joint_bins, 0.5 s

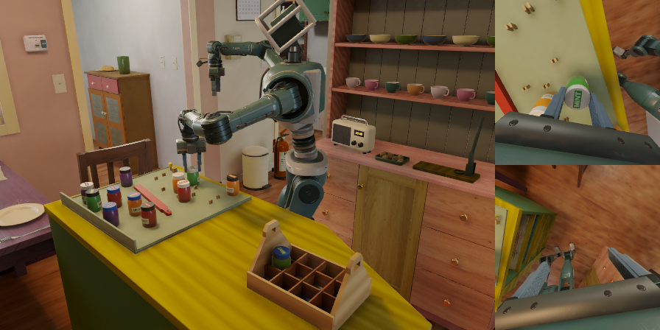R joints 139 62 -123 110 -67 94 -138, 399 -310 302, 0 0 -100, 0 -100 0, 110. L joints 74 47 -87 111 77 -85 -10, 419 182 77, 0 -1 -100, -96 -29 0, 42. Torso joints 475. Base. Camera 54 1612 624, 9 -93 -34, -100 -10 -1

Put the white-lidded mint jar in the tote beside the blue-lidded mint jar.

128 128 128 129 127 127 128 255 147 136 137 138 149 111 128 74 129 128 128 128
